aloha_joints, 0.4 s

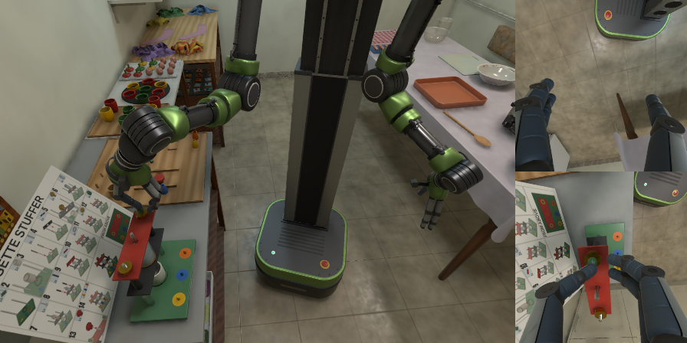R joints 14 12 97 -34 -85 -126, 542 -397 258, 2 -2 -100, -31 95 -3, 14, tips 0 -14 142, 12 17 146, -12 17 146. L joints 47 -18 90 -28 -100 -45, 168 391 24, 0 0 -100, -100 0 0, 126, tips 0 75 145, 12 -74 147, -12 -74 147. Torso joints 817. Base. Camera 896 3 809, -68 -19 -70, -26 97 -2
[0.815, -0.313, 1.565, -0.492, -1.751, -0.777, 1.00, 0.000, 0.075, 0.145, 0.012, -0.074, 0.147, -0.012, -0.074, 0.147, 0.237, 0.211, 1.697, -0.595, -1.484, -2.204, 0.11, 0.000, -0.014, 0.142, 0.012, 0.017, 0.146, -0.012, 0.017, 0.146, 0.817, 0.000, 0.000, 0.000]

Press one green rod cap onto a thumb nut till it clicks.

[0.806, -0.314, 1.572, -0.490, -1.762, -0.772, 1.00, 0.000, 0.075, 0.145, 0.012, -0.074, 0.147, -0.012, -0.074, 0.147, 0.239, 0.206, 1.644, -0.579, -1.456, -2.183, 0.16, 0.000, -0.022, 0.148, 0.012, 0.016, 0.146, -0.012, 0.016, 0.146, 0.815, 0.000, 0.000, 0.000]
